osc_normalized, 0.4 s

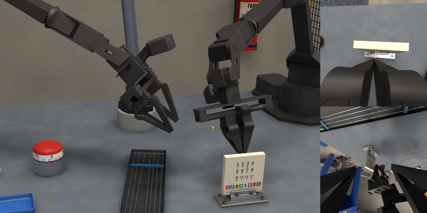R 328 -46 143, 44 58 -69, -84 54 -8, 66. L 396 75 85, 34 8 -94, -12 -98 -13, 0. Camera 1204 -433 532, -86 36 -35, 37 93 2

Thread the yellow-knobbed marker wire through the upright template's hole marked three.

[0.000, 0.000, 0.000, 0.000, 0.000, 0.000, -1.00, 0.036, -0.010, -0.004, 0.000, 0.000, 0.000, 1.00]
